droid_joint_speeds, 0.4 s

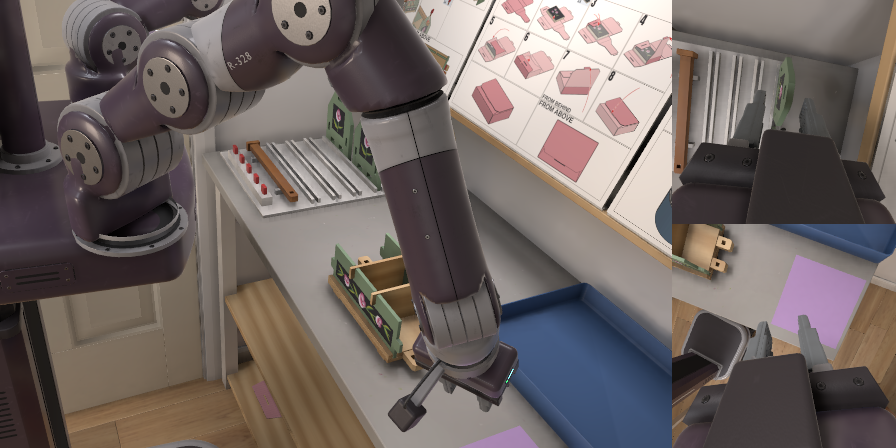R joints 50 49 -6 112 -124 -37 44, 407 -427 184, 40 30 -87, 60 -80 0, 34. L joints 22 68 -7 63 144 -50 -83, 574 502 207, 1 49 -87, 99 9 6, 43. Torso joints 771. Base. Camera 54 -876 734, 30 79 -53, 95 -32 7

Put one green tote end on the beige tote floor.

[0.00, 0.00, 0.00, 0.00, 0.00, 0.00, 0.00, 0.64, 0.02, 0.11, -0.02, -0.13, 0.03, -0.05, -0.06, 0.55, 0.000, 0.000, 0.000, 0.000]
